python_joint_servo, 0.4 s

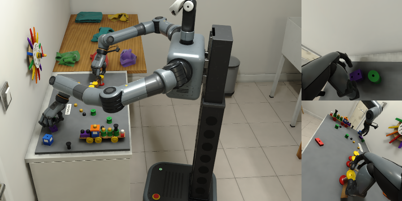R joints 49 74 -54 105 107 -55 -41, 551 -212 71, -3 0 -100, 29 96 -1, 16, tips 17 24 108, 26 67 110, 6 45 63, -14 43 57. L joints 66 52 -67 73 -134 83 -88, 668 258 46, 0 0 -100, -58 -82 0, 26, tips 17 -17 108, 27 -75 109, 6 -44 75, -13 -40 67. Torso joints 612. Base. Camera 28 1480 1073, 10 -83 -55, -99 -14 3
right.servo_j([0.848, 1.291, -0.937, 1.838, 1.868, -0.965, -0.722])
right.gripper.move(0.016)
right.move_thumb(0.017, 0.024, 0.108)
right.move_index(0.026, 0.067, 0.110)
right.move_middle(0.006, 0.045, 0.063)
right.move_ring(-0.014, 0.043, 0.057)
left.servo_j([1.153, 0.907, -1.161, 1.276, -2.342, 1.454, -1.529])
left.gripper.move(0.026)
left.move_thumb(0.017, -0.017, 0.108)
left.move_index(0.027, -0.075, 0.109)
left.move_middle(0.006, -0.044, 0.075)
left.move_ring(-0.013, -0.040, 0.067)
torso.move(0.612)
base.move(0.000, 0.000, 0.000)

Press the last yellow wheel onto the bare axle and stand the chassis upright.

right.servo_j([0.844, 1.294, -0.935, 1.839, 1.870, -0.964, -0.725])
right.gripper.move(0.001)
right.move_thumb(0.018, 0.029, 0.106)
right.move_index(0.026, 0.061, 0.107)
right.move_middle(0.006, 0.045, 0.064)
right.move_ring(-0.013, 0.043, 0.057)
left.move_middle(0.006, -0.043, 0.074)
left.move_ring(-0.013, -0.040, 0.066)
